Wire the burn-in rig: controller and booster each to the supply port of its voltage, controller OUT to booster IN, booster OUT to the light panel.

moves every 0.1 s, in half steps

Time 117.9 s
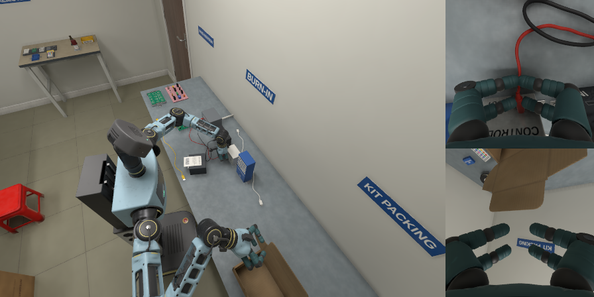C550 R538686295581558491501514599025t519480609i519520609m481520609r481480609e452686243 L502777461500600500468500595000t519504608i519493608m481489608r481510608e431707485

hold
hold
Lt500498496i500507493m500507494r500493494
Lt500508500i500496498m500498499r500503499
Lt500515501i500488500m500491501r500510501
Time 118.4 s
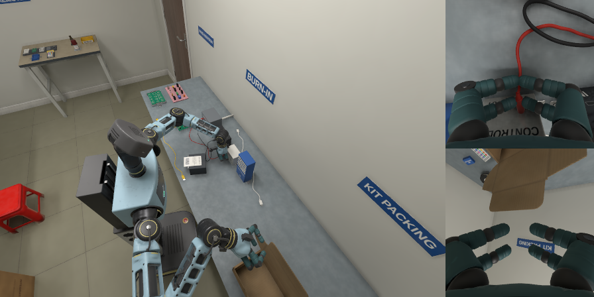C550 R537686295581558491501514599025t519480609i519520609m481520609r481480609e452686243 L502777461500600500467500595000t519506607i519493608m481488608r481511608e431707485

Lt500516502i500486502m500490502r500511502
Lt500511501m500491502r500510502
Lt500504500i500494501m500496501r500505501
Li500498500r500501500
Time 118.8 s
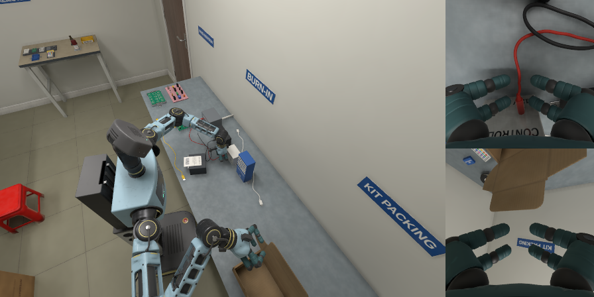C550 R537685294581557491501514599025t519480609i519520609m481520609r481480609e452686243 L502777460500600500468500595026t519521609i519480609m481479609r481521609e430707485

hold
hold
L498494500
L494476498
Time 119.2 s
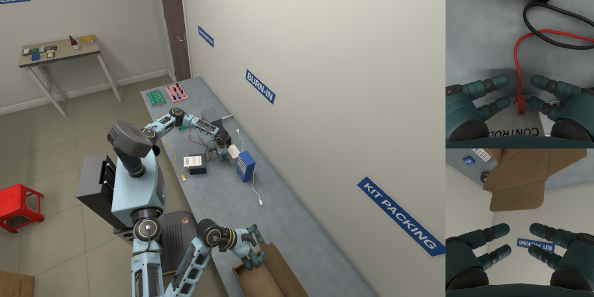C550 R537686294581557491501514599025t519480609i519520609m481520609r481480609e452686243 L502777460500600500468500595026t519521609i519479609m481479609r481521609e430707485

L490452496502498498500
L482422499513492483500e469464519
L474402507528484467500
L467406526542478450500
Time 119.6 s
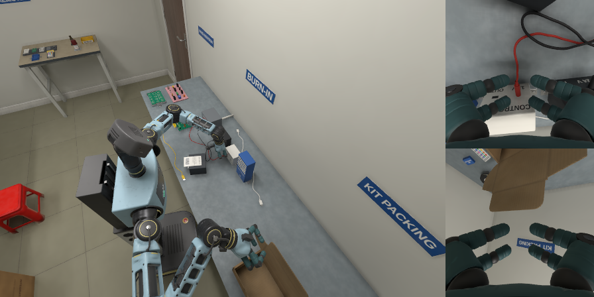C550 R537686295581558491501514599025t519480609i519520609m481520609r481480609e452686243 L500765461510599510463495593026t519521609i519479609m481479609r481521609e426703487

L464424544549474440500
L465446564551472432500
L465466576549470426500
L464480592542468422500
